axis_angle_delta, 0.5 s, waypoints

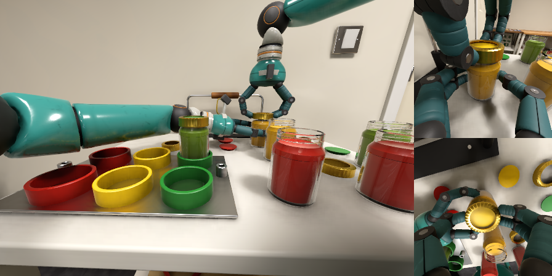R 514 -312 886, 3 -1 -100, -52 -86 0, 50, tips 0 -35 133, 12 31 131, -12 33 132. L 513 -301 847, -16 -97 -17, -99 17 0, 51, tips 0 33 144, 12 -34 146, -12 -34 146. Base. Camera 180 -29 927, 92 -31 -25, -32 -95 0

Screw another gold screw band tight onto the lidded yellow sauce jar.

right position: -0.2 0.0 0.6; rotation: 0.04 0.09 1.00 17.6; gripper: 5.8; thumb: 0.0 -0.5 0.6; index: 0.0 0.5 0.5; middle: 0.0 0.4 0.7
left position: 0.0 -0.1 0.0; rotation: -0.77 -0.38 0.52 0.7; gripper: 3.6; thumb: 0.0 -4.2 -1.9; index: 0.0 3.6 -1.2; middle: 0.0 3.6 -1.2
base: 0.0 -0.1 0.0
